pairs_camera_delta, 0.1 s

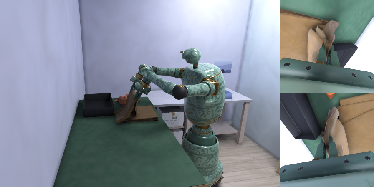R -71 -21 1699, -48 88 7, 86 44 25, 9. L -36 41 1509, -51 82 28, -84 -41 -35, 8. Base. Camera 677, 1 -95 -30

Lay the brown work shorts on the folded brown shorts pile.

R: position x=+14 y=+10 z=+6 rotation rx=+0.0 ry=+0.2 rz=+0.3 grip=-2 | L: position x=+14 y=+9 z=+5 rotation rx=-0.3 ry=-0.1 rz=+0.3 grip=-1 | base forward=+0 left=+0 turn_left=+0.0
